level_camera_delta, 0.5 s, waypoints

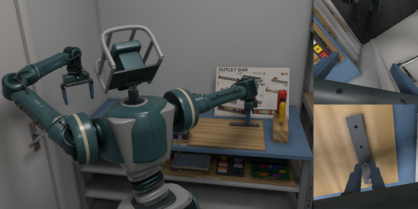R 457 789 1653, 0 100 0, 24 0 97, 19. L -383 521 1401, 0 100 0, -87 0 -49, 110. Base. Camera 836, -2 38 93, 100 6 0

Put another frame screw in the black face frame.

R501512500500500500500 L500500500 B500500500
